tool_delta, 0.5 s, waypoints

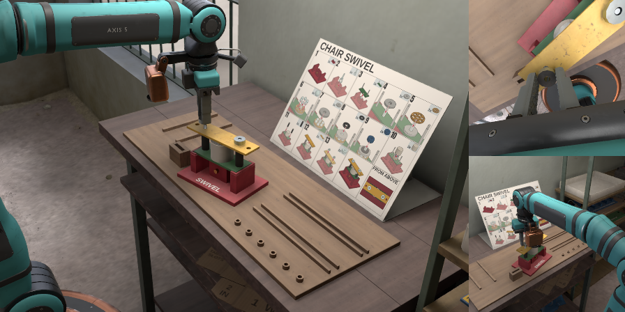R -66 589 1153, 1 100 1, 29 1 -96, 25. Camera 757, 0 52 86, 100 0 0

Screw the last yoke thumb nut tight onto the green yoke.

R503499510499499500490
